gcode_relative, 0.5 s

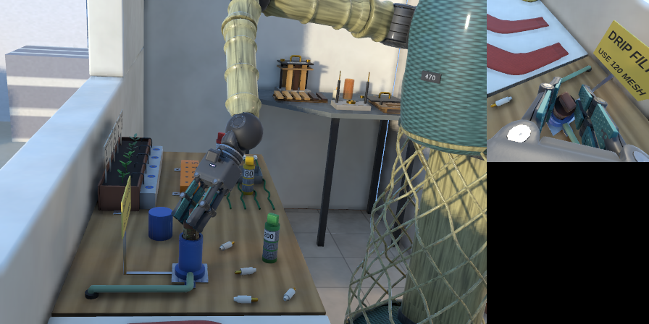R 963 -39 144, 70 14 -70, 20 -98 0, 34. Camera 1538 829 633, -60 -73 -33, -78 62 6

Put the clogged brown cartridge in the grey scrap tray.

G91 G1 X-28.3 Y-30.2 Z77.7 A0.1 B-0.2 C-9.5 S21.8
